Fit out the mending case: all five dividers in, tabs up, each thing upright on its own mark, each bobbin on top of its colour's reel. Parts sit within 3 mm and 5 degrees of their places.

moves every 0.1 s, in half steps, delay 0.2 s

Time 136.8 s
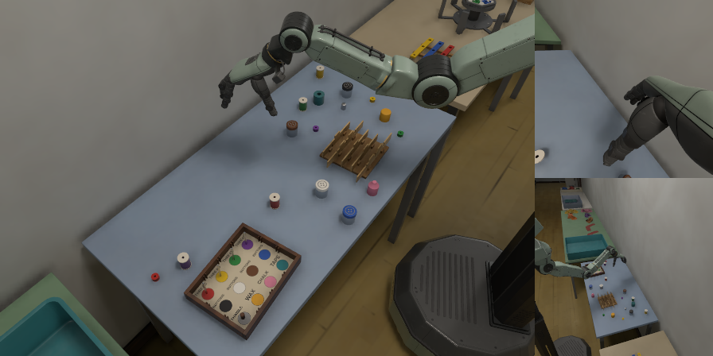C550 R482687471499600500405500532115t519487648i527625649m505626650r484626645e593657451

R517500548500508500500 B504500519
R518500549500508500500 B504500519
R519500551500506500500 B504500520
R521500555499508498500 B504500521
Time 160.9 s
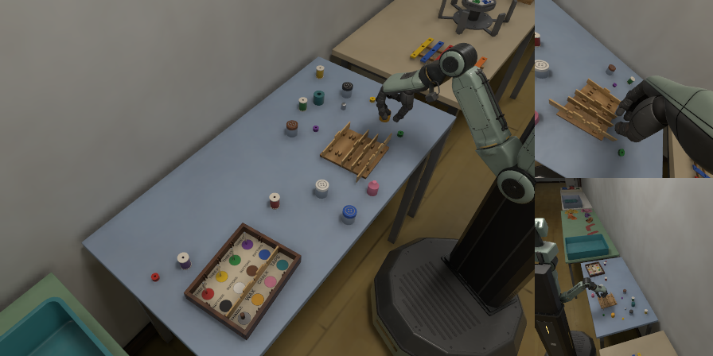C550 R587718490500600500420500560013t519541648i531572650m508572650r487548579e655710418

R500538500e500540500
R502538499e500540500
R500538500e500540500
R500538500e500540500
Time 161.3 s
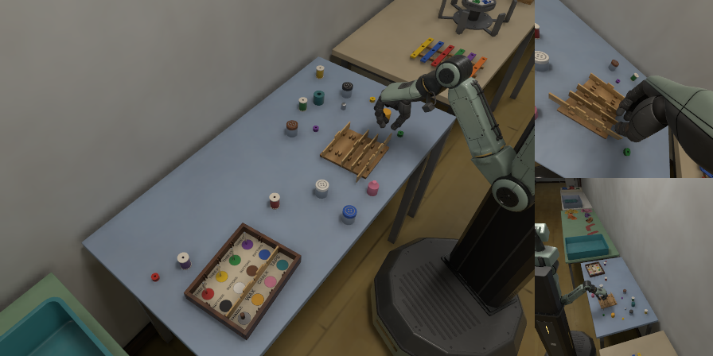C550 R587727490500600500420500560013t519541648i531572650m508572650r487548579e654719418

R500540500e500540500
R500536500e499540503
R500526500e495540507
R500512500e495524507
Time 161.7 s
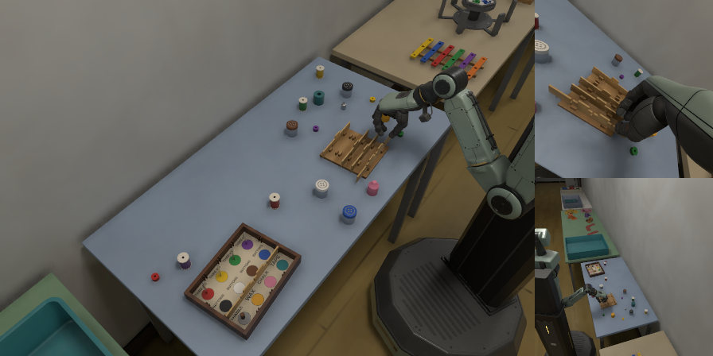C550 R587735490500600500420500560013t519541648i531572650m508572650r487548579e654727419

hold
hold
hold
hold
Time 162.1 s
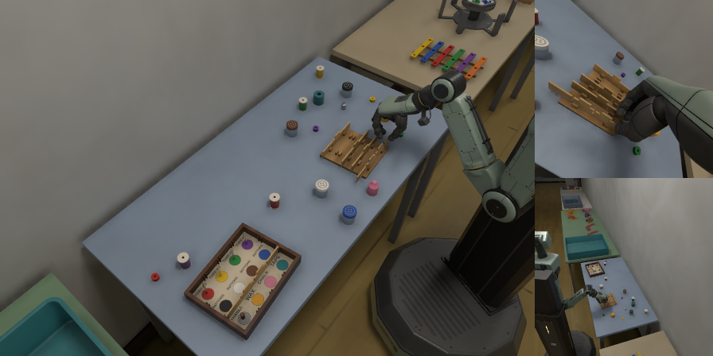C550 R587736490500600500420500560013t519541648i531572650m508572650r487548579e654730420

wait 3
R498514501
R497526502
R497532499
R499530498501502502500
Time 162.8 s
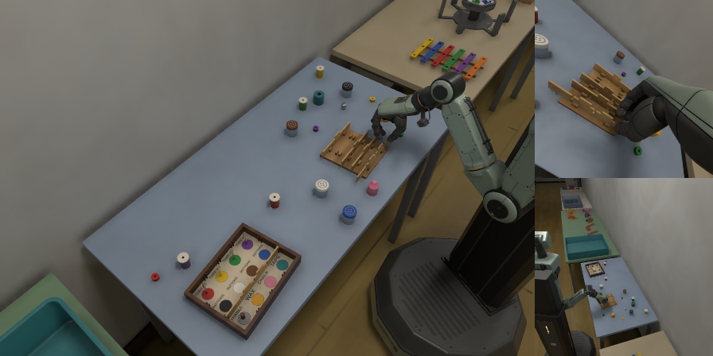C550 R587739490500600500420500560013t519541648i531572650m508572650r487548579e655730418

R500522500
R500514500500500500500
R500508500
R500506500
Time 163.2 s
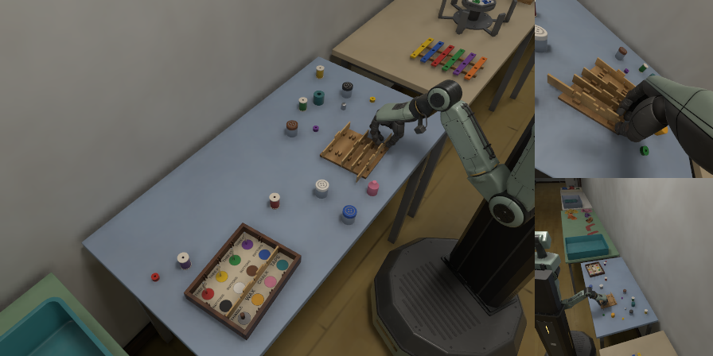C550 R586744490500600500420500561013t519541648i531572650m508572650r487548579e657730415

R500504500
hold
Rm500500501
hold
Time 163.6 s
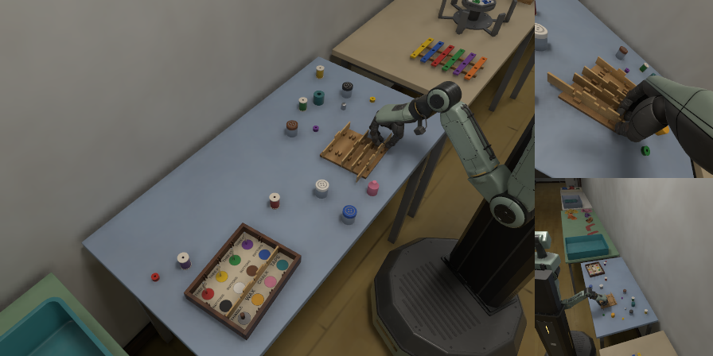C550 R586745490500600500420500561012t519541648i531572650m508572649r487548579e657730415

Ri500499500
Rt500504500i500496500m500497500
Rm500495500
Ri500495500
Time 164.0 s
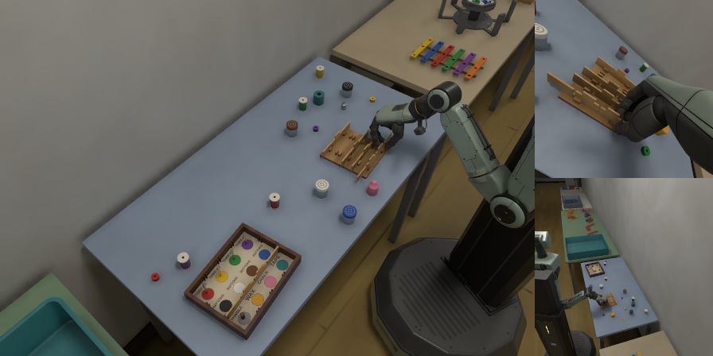C550 R586745490500600500420499561011t519541648i531570650m508571650r487548579e657730415

Rt500503500i500495500m500495500
Rt500503500i500495500m500495500
Rt500499500i500497500m500498500
Rt501506498i499498499m500499499r500500499
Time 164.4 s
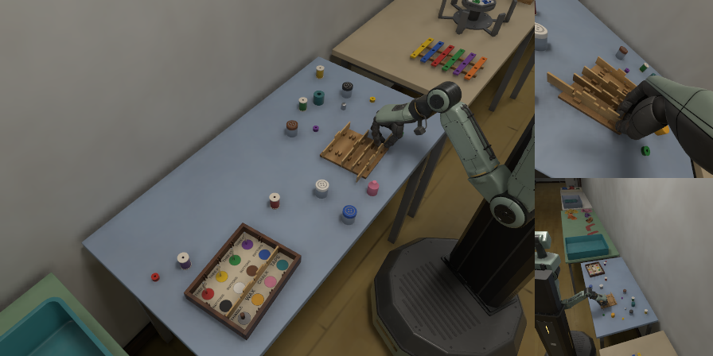C550 R586745490500600500420500561002t519544649i531565650m508565650r487548579e657730415

Rt502514495i498495497m500496497r500500497
Rt502519493i498493496m499493496r500500496
Rt502517494i498492497
Ri498491497m499492496r500500497
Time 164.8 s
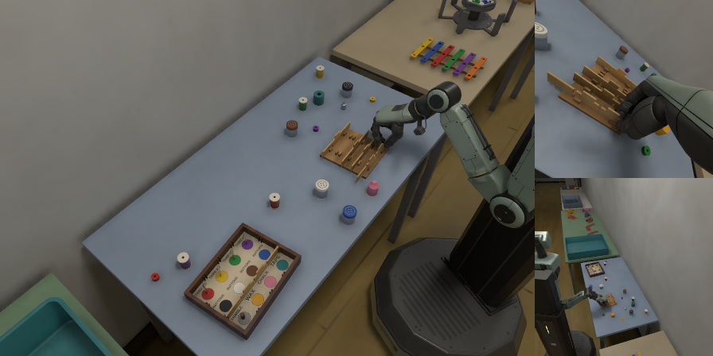C550 R586745490500600500420500561000t520547648i530565650m508565649r487549577e657730415

Rr500500497
Rr500500497
Rr500501497
Rr500501497
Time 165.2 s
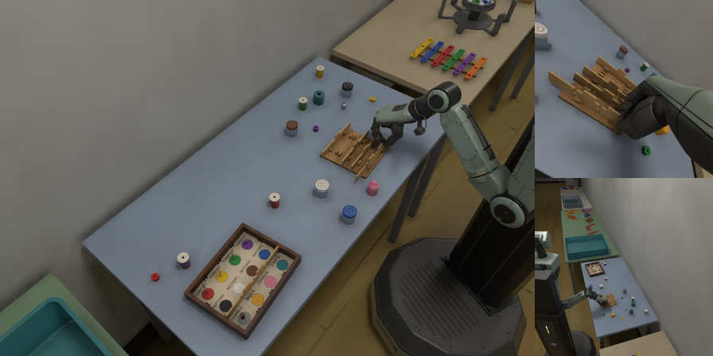C550 R586745490500600500420500560000t519547648i530565650m508565649r487549572e657730415

hold
Rr500501497
hold
hold
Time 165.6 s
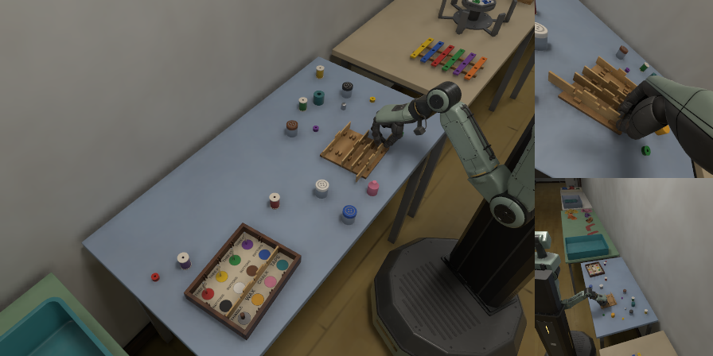C550 R586745490500600500420500560000t519547648i530565650m508565649r487550570e657730415

Rr500502499
hold
hold
R495480496
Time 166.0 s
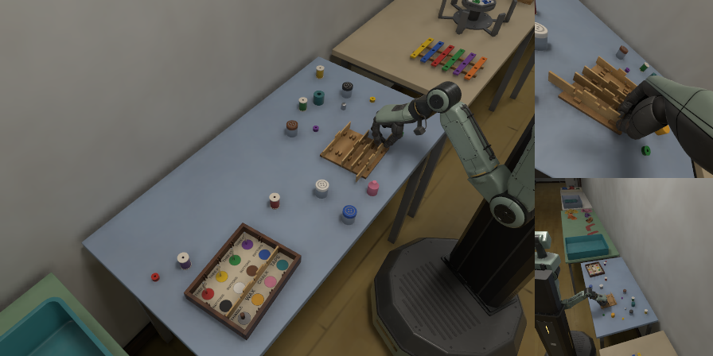C550 R586745490500600500420500560000t519547648i530565650m508565649r487552567e657730415

R487460489
R468452472
R447456454
R433468441500498500500
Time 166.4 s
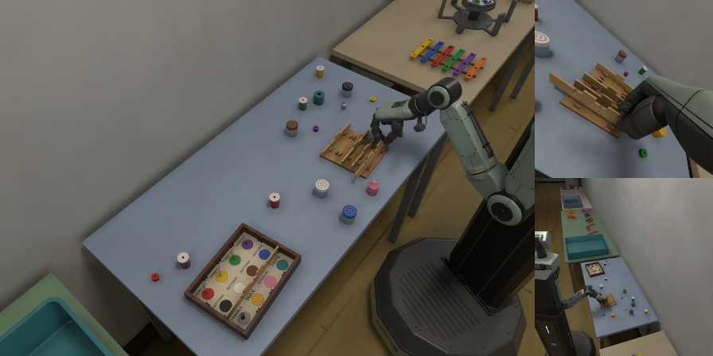C550 R581737486500600500420500561000t519547648i530565650m508564649r487552567e655730418

R427484435
R425494434
R424498432501498502500
R423500431
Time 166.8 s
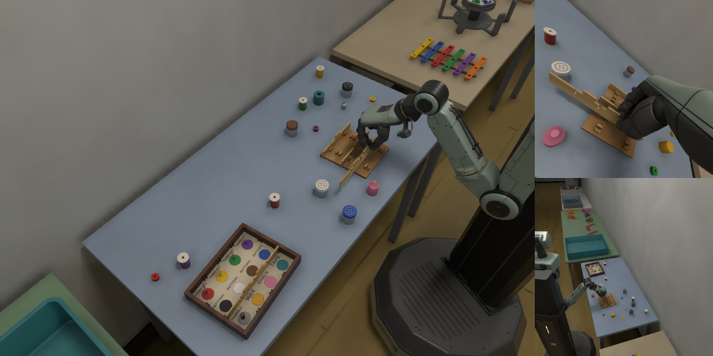C550 R565733471500600501420500560000t519547648i530565650m508564649r487552567e650730423

R421500427
R419500428
R417500429499498503500
R420498430
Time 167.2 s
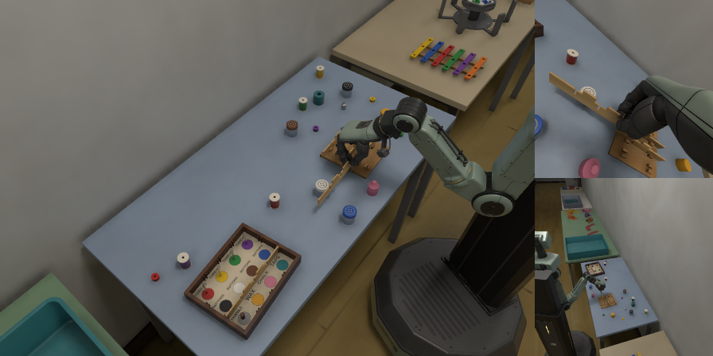C550 R550733457500600502420499560000t519547648i530565650m508564649r487552567e642730424

R420498430
R419500428
R419500428501498502500
R419498428
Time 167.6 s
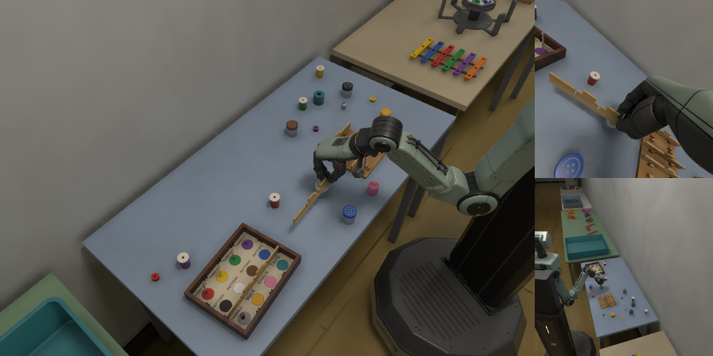C550 R532733441499600502419498559000t519547648i530565650m508564649r487552567e628728423

R419498428
R419498428499498503500
R420498430
R420500430
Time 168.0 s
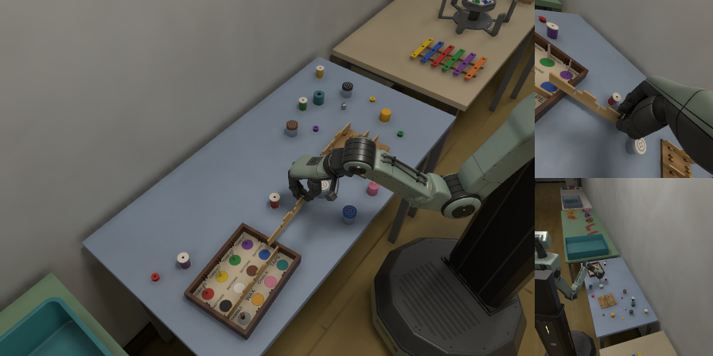C550 R514733425499600503419498558000t519547648i530565650m508564649r487552567e614723417

R419500428
R419498428501498502500
R420498430
R424500432499498503500
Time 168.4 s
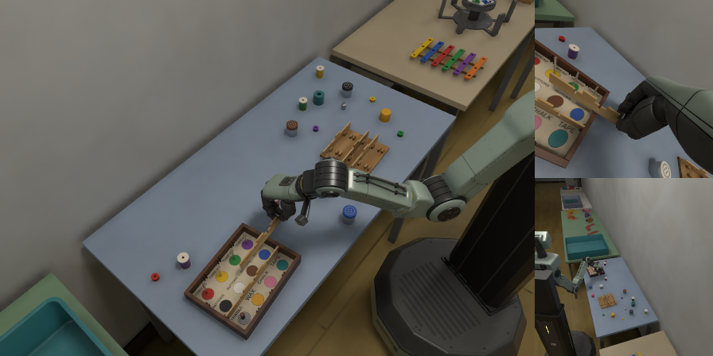C550 R496733409499600503418497558000t519547648i530565650m508564649r487552567e599715410

R429502439t501515495
R444508453
R463514470
R481512486
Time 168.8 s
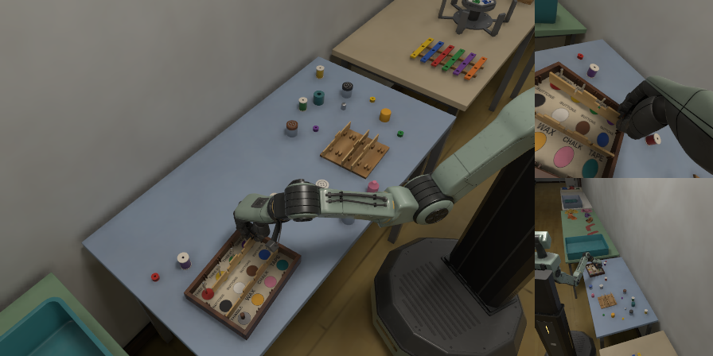C550 R481734396499600504418497557000t519547648i530565650m508564649r487552567e588705403

R494504497
hold
hold
hold
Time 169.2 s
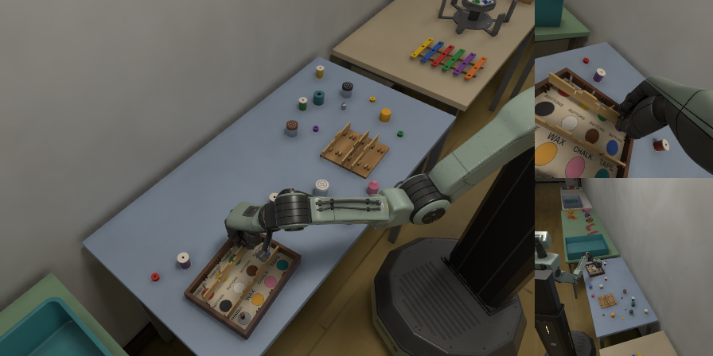C550 R479735393498600503418497557000t519547648i530565650m508564649r487552567e586704402

R501502502501498502500
R501502502502496503500
R503502501500496504500
R502502499500496504500
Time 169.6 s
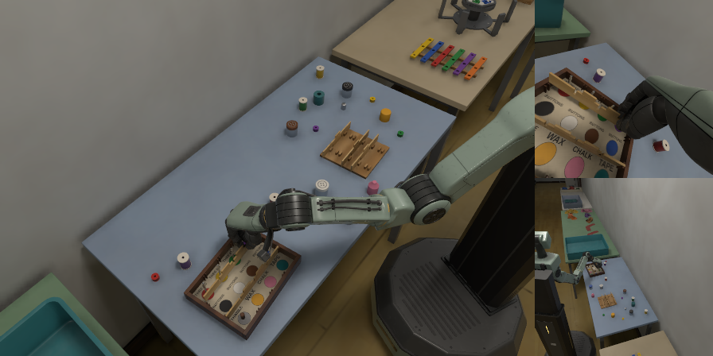C550 R479736394497600504417495556000t519547648i530565650m508564649r487552567e587705402

R502506499
R500510500
R500512500
R500510500
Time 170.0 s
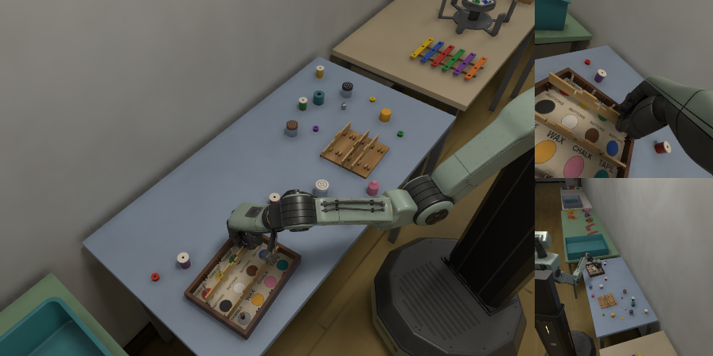C550 R479737394495600504416493554000t519547648i530565650m508564649r487552567e589706402

R499506498498500501500
R499504498
R500506500497500502500
R501506502
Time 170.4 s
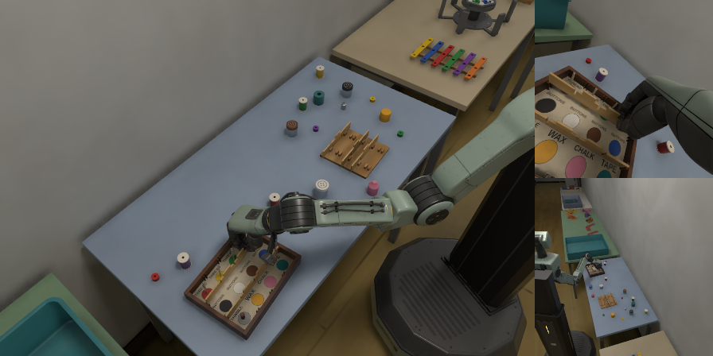C550 R479739393494600503416494554000t519547648i530565650m508564649r487552567e589706402

R501506502497500502500
R501506502
hold
hold
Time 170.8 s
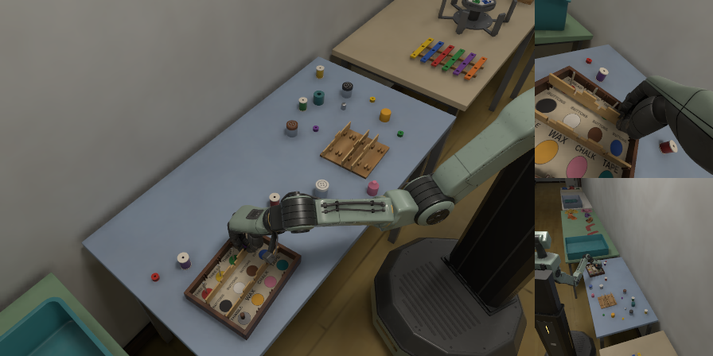C550 R479740394493600501416494554000t519547648i530565650m508564649r487552567e590707403

hold
R500498500501500502500
R499496498502498503500
R499500498499498503500
R500502500
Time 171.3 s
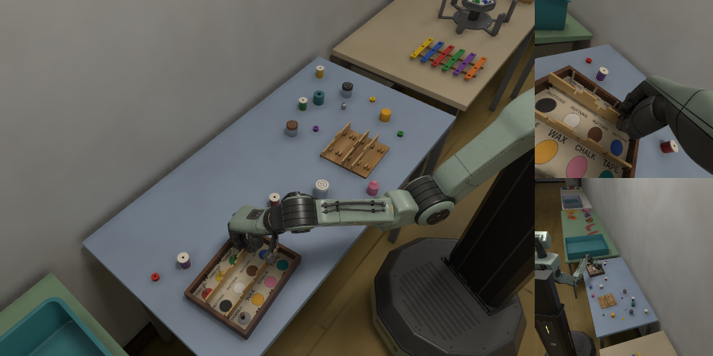C550 R479740394492600501416493554000t519547648i530565650m508564649r487552567e591708403

R501504502497500502500
R501506502
Rm500493497
hold
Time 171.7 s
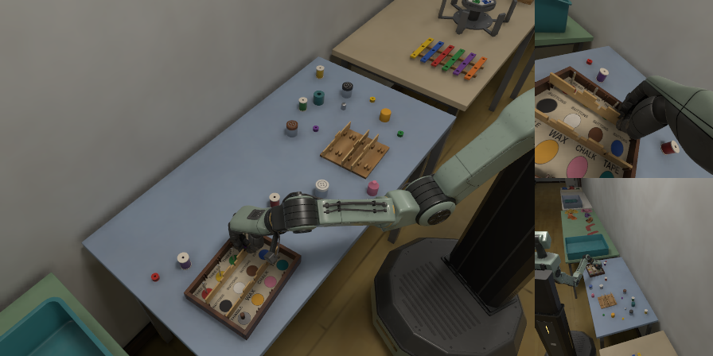C550 R479741394491600500416493554000t519547648i530565650m508564649r487552567e592709404

hold
R500506500
R500514500500498500500
R500518500497498499500
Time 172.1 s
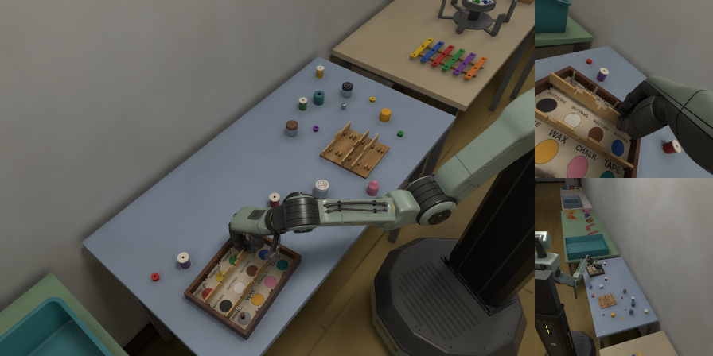C550 R479742394491600500416492554000t519547648i530565650m508564649r487552567e592709404

R498518501496500497500
R498514501498500497500
R498510501
R498508501499500498500
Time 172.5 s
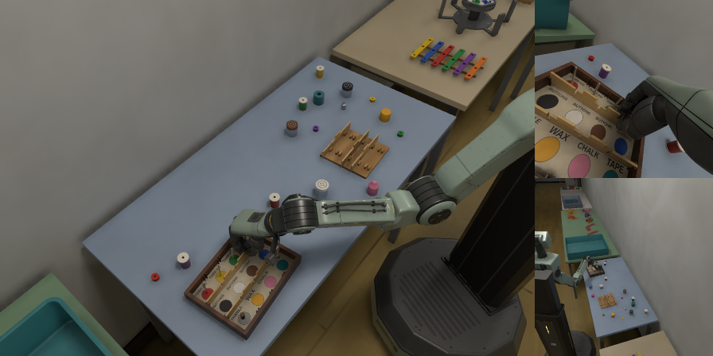C550 R479745394493600498416495553000t519547648i530565650m508564649r487552567e592709405

R499506503
R501506502
hold
hold
Rt500508497i500495498m499497498
